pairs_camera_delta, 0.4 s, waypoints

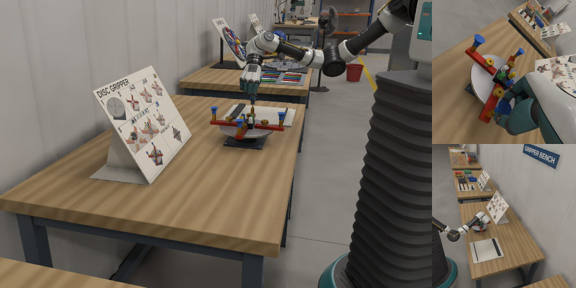R 143 -170 1489, -6 95 32, -21 30 -93, 4, tips 16 33 124, 16 59 125, 7 45 63, -10 42 56, -22 42 51. Base. Camera 1327, 1 -93 -36

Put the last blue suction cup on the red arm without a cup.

position x=+1 y=+5 z=+1 rotation rx=-0.3 ry=-0.6 rz=+0.1 grip=-4 thumb thumb_x=+2 thumb_y=+11 thumb_z=-3 index index_x=+1 index_y=-9 index_z=-3 middle middle_x=+0 middle_y=+0 middle_z=+0 ring ring_x=+0 ring_y=+0 ring_z=+0 little little_x=+1 little_y=-1 little_z=+0
